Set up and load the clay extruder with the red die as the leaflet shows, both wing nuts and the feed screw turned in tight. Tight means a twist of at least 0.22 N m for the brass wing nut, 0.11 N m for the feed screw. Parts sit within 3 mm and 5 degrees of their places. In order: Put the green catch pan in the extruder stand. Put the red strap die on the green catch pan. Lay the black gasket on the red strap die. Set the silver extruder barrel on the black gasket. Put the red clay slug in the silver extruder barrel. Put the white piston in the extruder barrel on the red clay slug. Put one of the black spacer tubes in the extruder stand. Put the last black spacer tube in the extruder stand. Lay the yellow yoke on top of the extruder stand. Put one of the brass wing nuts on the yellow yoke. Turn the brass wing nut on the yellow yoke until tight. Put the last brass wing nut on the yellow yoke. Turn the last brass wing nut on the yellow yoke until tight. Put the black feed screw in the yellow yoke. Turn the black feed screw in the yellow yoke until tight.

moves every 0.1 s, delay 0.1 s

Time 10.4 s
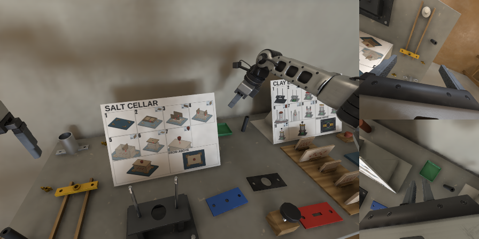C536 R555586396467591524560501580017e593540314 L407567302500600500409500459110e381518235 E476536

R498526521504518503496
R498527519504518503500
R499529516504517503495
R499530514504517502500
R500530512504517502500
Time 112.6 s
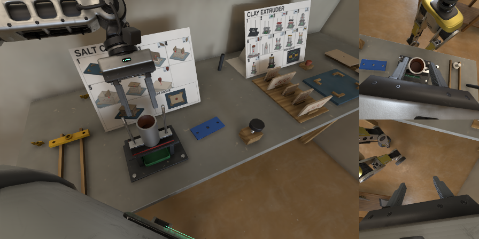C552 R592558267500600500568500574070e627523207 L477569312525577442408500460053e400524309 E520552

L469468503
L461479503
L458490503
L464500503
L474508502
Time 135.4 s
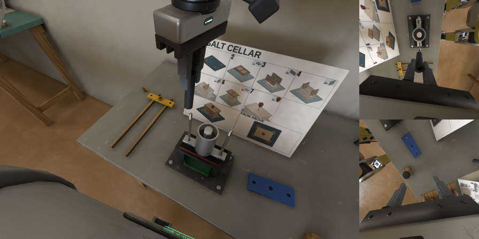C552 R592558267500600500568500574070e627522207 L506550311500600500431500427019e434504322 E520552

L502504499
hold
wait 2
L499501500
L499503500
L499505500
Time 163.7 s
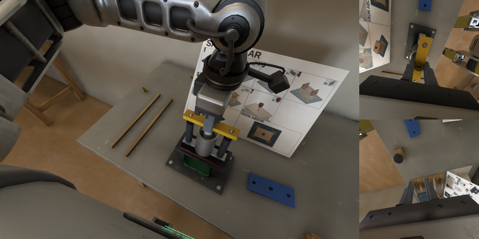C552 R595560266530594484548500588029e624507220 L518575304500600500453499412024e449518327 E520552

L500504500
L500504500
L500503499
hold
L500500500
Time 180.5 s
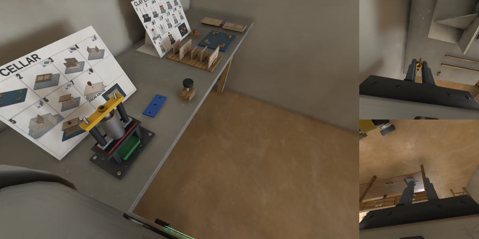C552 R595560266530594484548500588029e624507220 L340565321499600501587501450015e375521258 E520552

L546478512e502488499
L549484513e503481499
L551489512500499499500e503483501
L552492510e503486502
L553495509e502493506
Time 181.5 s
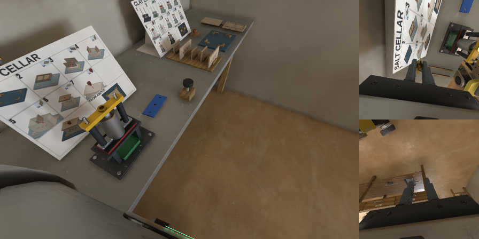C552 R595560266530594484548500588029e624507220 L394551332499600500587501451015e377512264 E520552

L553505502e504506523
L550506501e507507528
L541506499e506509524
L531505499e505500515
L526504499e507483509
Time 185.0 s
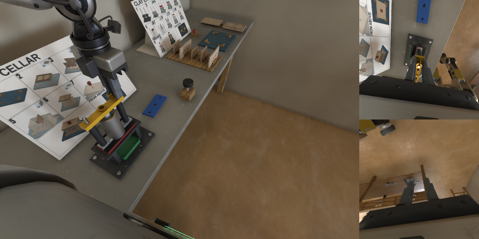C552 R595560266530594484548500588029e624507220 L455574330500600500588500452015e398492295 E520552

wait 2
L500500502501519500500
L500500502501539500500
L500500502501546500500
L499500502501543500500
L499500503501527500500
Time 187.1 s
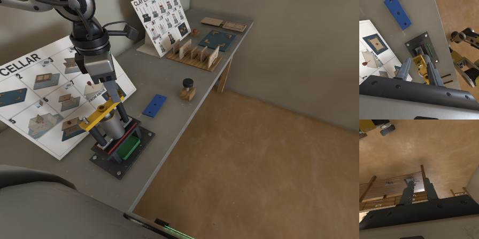C552 R595560266530594484548500588029e624507220 L455574330500600500537500407042e396496295 E520552

L476500502500493500500
L477501506500492500500
L484500512500492500500
L493500516500491500500
L501500518500491500500
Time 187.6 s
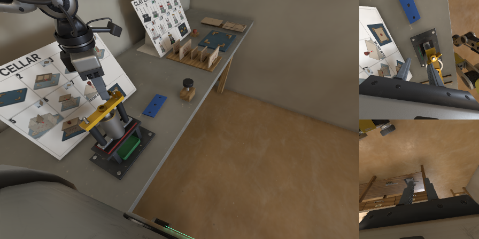C552 R595560266530594484548500588029e624507220 L446574333500600500549500413042e390501290 E520552

L510500517500492501500
L517500514500492500500
L519500507501491500500
L518500499501491500500
L514500489500491499500
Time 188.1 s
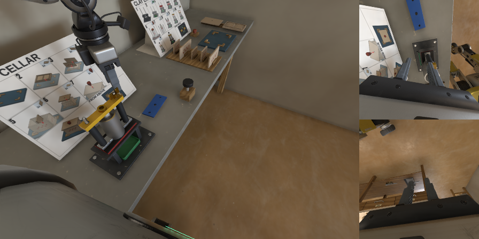C552 R595560266530594484547500588029e624507219 L452574339499600500563500422042e399495297 E520552

L509500483500491499500e498499497
L500499479500492500500e490503491
L492499478500492500500
L485500481500492500500
L480501485499492500500
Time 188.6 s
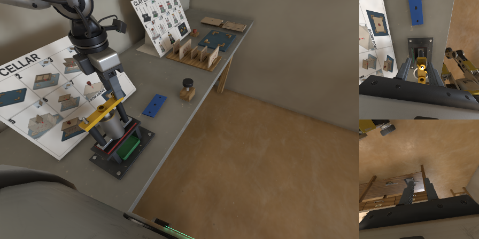C552 R595560266530594484548500588029e624507219 L453574330500600501575500433042e396494294 E520552

L479501494499492500500
L481500503500491500500
L486500511500491501500
L492500516500492501500
L501500520500492500500
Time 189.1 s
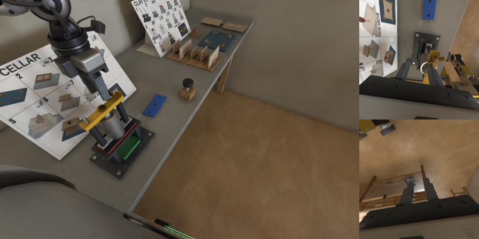C552 R595559266530594484548500588029e624507220 L444574331500600500584500446042e388501288 E520552

L510500520500491500500
L515500515500491500500
L517500507500492500500
L516499497501492500500
L515499489501492500500
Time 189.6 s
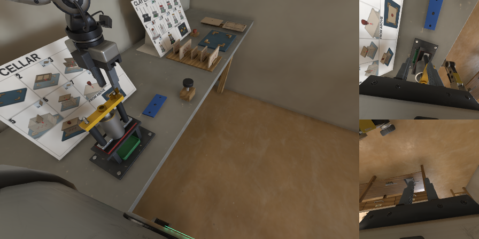C552 R595559266530594484548500588029e624507219 L450574337500600500592500461042e397495295 E520552

L510499482500492499500
L503500477500491499500
L495500476500491500500
L489500477499492500500
L483500485499492500500
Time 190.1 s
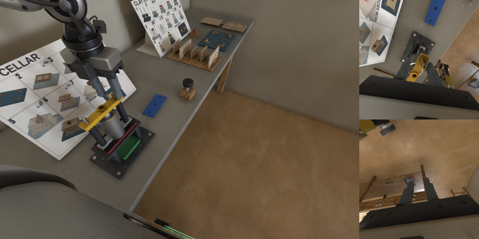C552 R595559266530594484548500588029e624507219 L452574327500600501597500477042e396493291 E520552

L481500495499492500500e481516485
L483501503499492501500
L486501510500492501500
L493500518500491500500
L499500523500491500500
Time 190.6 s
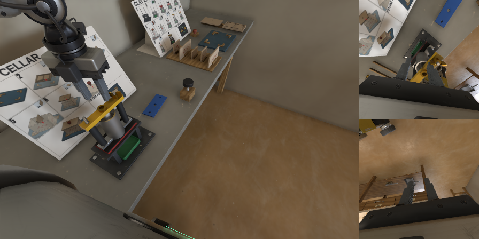C552 R595559266530594484548500588029e624507220 L444574327500600500600500492042e388498285 E520552

L505500521500491501500
L512500513500492500500
L517499504501492500500
L519499497501491500500
L517500488500491499500
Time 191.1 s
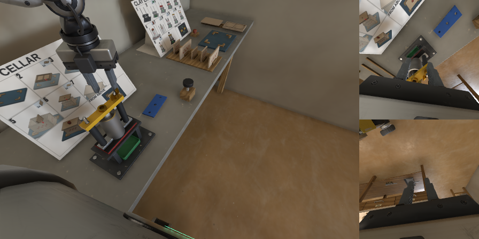C552 R595559266530594484548500588029e624507220 L449574334499600500600501509042e396493292 E520552

L512500481500492499500
L506500476500492500500
L500500475500492500500
L491500480500492500500
L485500487499492500500
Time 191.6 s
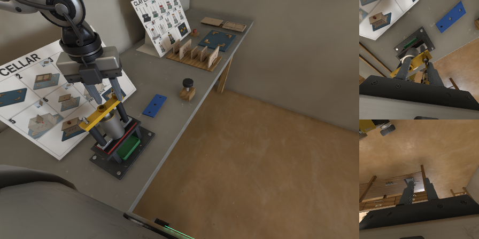C552 R595560266530594484548500588029e624507220 L452574324500600501597500525042e396490290 E520552

L483500495499492500500
L483500503499492500500
L485500514500495500500
L489500523
L496500524
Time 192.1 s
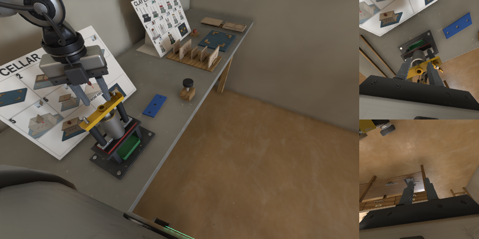C552 R595559266530594484548500588029e624507220 L444574325501600500593499537042e390494284 E520552

L505500520
L515500512
L520500505
L520500495
L517500486
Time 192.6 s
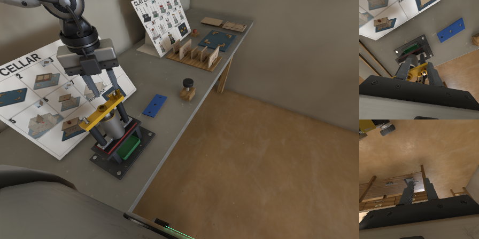C552 R595559266530594484548500588029e624507220 L449574332500600500593500536042e397491291 E520552

L510499479
L505499478
L503500496
L504501515
L503501515
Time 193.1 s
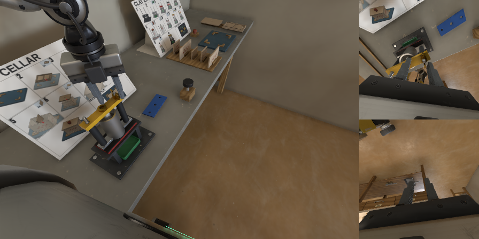C552 R595559266530594484548500588029e624507220 L454574327500600500593499537042e398488291 E520552

hold
L500499500500500500500
hold
L500500501500500500460
L500502500500500500460
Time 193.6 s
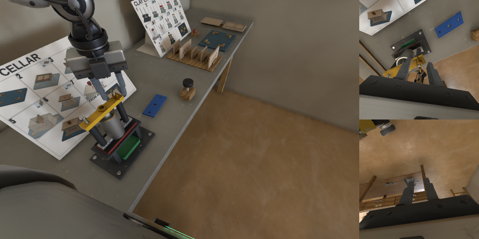C552 R595559266530594484548500588029e624507219 L455574329500600500593500537042e400488293 E520552

L499503500500500500460
hold
hold
L500500500500500500473
hold
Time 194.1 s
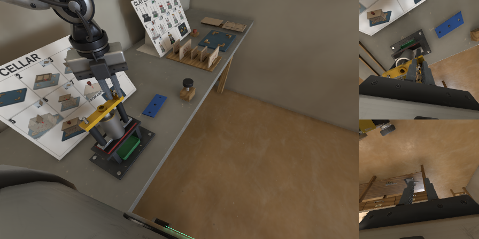C552 R595559266530594484548500588029e624507219 L455575329500600500593500537014e400488293 E520552

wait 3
L500500499500517500500e496507502
L500500499500535500500
L500500499500541500500
L499500499500541500500
L499500499500541500500
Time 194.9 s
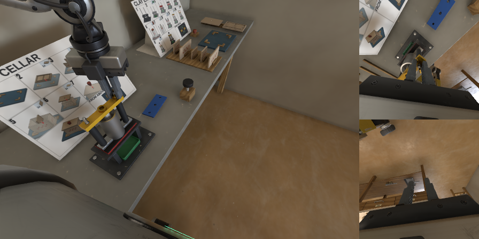C552 R595560266530594484548500588029e624507219 L455575329500600500599500488014e398492294 E520552

L499500499500541500500
L499500499500541500500
L499500499500542501500
L498500500500542501500
L498500500500540500500
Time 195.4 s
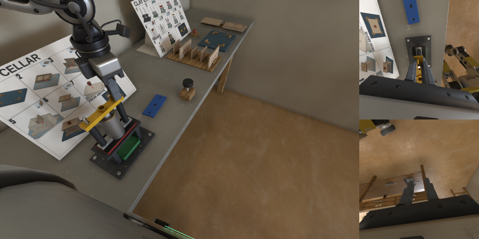C552 R595560266530594484548500588029e624507219 L455575329500600500562500422014e396496295 E520552

L498500500500533500500e495509500
L498500500500526500500
L498500500500523501500
L498500500501521501500
L498500500500516501500
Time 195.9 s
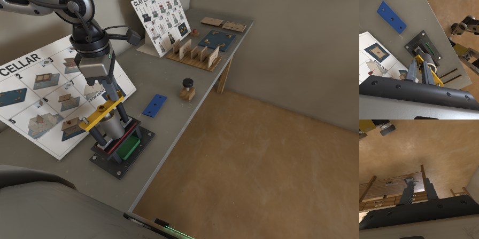C552 R595560266530594484548500588029e624507220 L455575329500600500514500401014e395499295 E520552

L498500501500511500500
L498500501500509500500
L498500501501509501500
L498500501501509501500
L498500501500509501500
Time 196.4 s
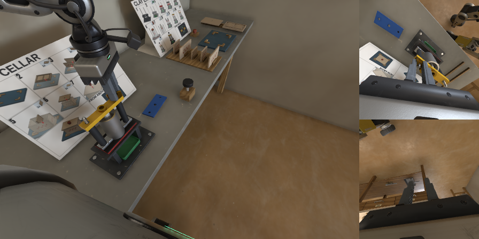C552 R595560266530594484548500588029e624507220 L455575329501600500496500400015e394499295 E520552

L498500501500509501500
L498500501501509501500
L500500500500500500500
hold
hold
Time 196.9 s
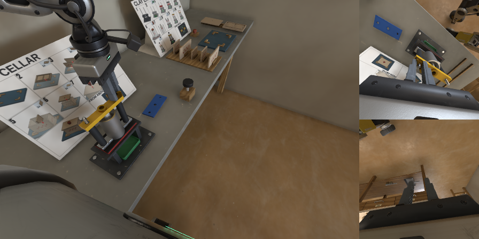C552 R595559266530594484548500588029e624507220 L455575329501600499490499400014e394500295 E520552

hold
hold
L500500500500500500526
hold
hold
hold
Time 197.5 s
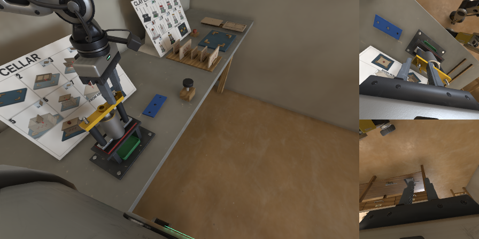C552 R595559266530594484548500588029e624507220 L455575329501600499490499400040e394499295 E520552

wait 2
L500489500
L500477500
L499468497
L497465493
L494468485
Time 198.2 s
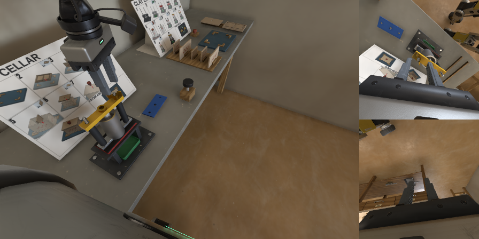C552 R595559266530594484548500588029e624507219 L455564328501600500490500400040e393498293 E520552

L492477477
L493492478
L495505484
L497506492
hold
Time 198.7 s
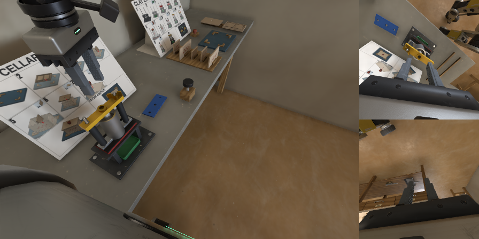C552 R595559266530594484548500588029e624507220 L451557318501600500490500400040e387502286 E520552

hold
L500501500
B500500499
B504500489
B510500472
B516499455
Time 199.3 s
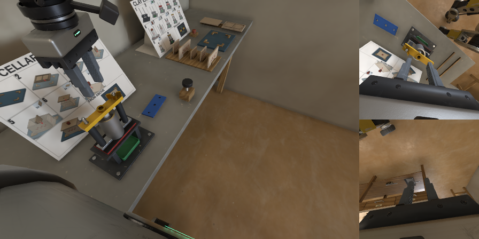C552 R595559266530594484548500588029e625507220 L451558318501600499490500400040e387502286 E520552

R501501500 L502500501 B520499446
B520499447
B516499456
B510500471
hold
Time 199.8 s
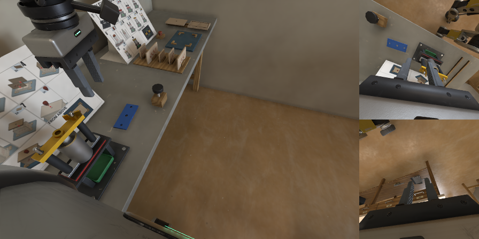C552 R595560266530594484547500588029e624507219 L451558318500600499490499400040e387502285 E520552

R499499500 L498500499 B499500505
B497500515
B497500522
R500500501 B496500528
B495500535
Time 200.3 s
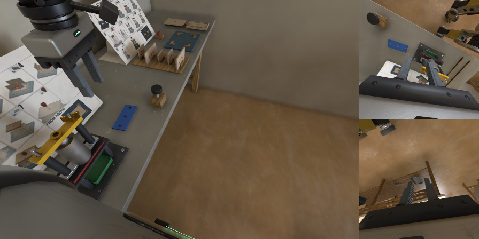C552 R595559266530594484548500588029e624507219 L451558318501600499490499400040e387502285 E520552

B494499543
L499500500 B494499550
B493500555
R500500501 L499500500 B492500561
R499500501 B491499566
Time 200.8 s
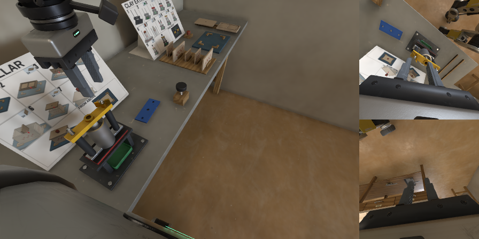C552 R595559266530594484548500588029e624507220 L451558318501600499490499400040e386503285 E520552

B490499570
B490500574
B490500577
B489499579
B489499580
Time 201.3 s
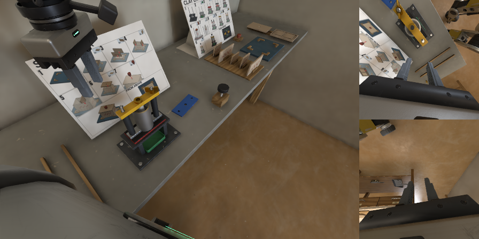C552 R595559267530594484548500588029e624507220 L451558318501600499490499400040e386503285 E520552

L500499499 B489499581
B489499581
B489499580
B489499578
B490499576
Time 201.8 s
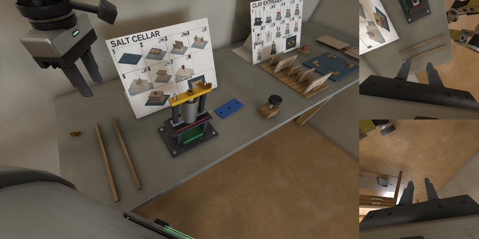C552 R595559266530594483548500588029e624507220 L451558318501600499490499400040e386503285 E520552

B491500572
B491500568
B491499564
B492499559
L501500500 B493500553
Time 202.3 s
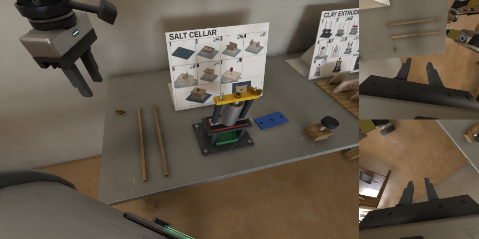C552 R595559266530594483548500588029e624507220 L451558318501600499490499400040e386503285 E520552

B494500546
R500500500 B494500539
B495500532
B497500525
R500500500 B498500518
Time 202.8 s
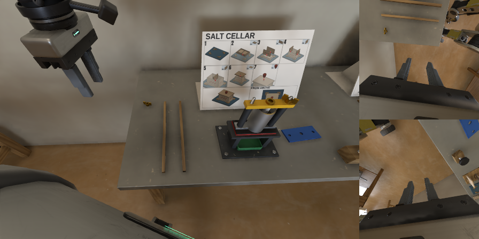C552 R595559266530594484548500588029e624507220 L451558318501600499490500400040e386503285 E520552

R501500499 L502500501 B499500510
hold
hold
hold
hold
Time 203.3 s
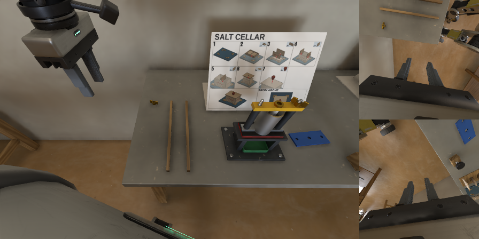C552 R595559266530594484547500588029e624507219 L451558318501600499490499400040e387502286 E520552

hold
hold
L499500501
L498500503500498499500
L496501506500497497500e496506497
L494502509500496496500e495507495
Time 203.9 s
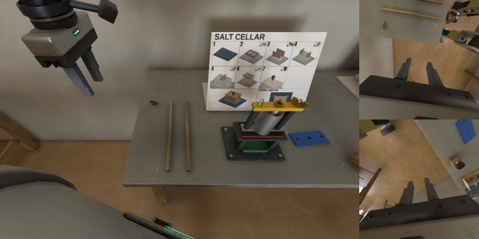C552 R595559266530594484548500588029e624507219 L451558319502600499492499400040e386503285 E520552

L493502511500495496500e494510495
L492503512500494495500e493513495
L490505514500493494500e492516494
L490507515499493493500e492517494
L490509516499493492500e494520496
